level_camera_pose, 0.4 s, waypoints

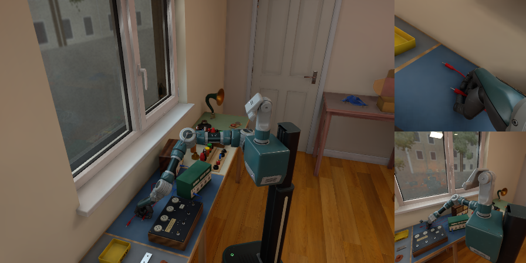R -301 1087 1120, -6 97 -22, -97 0 24, 5, tips 17 32 106, 18 61 107, 7 43 74, -10 41 66, -21 39 60. Base. Camera 1084, 0 45 90, 100 1 0
R425772530494597478403500524005t500500500i500500500m500500500r500500500l500500500 B500500500

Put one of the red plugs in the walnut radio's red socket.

R425772530494597478403500524000t500504500i500492500
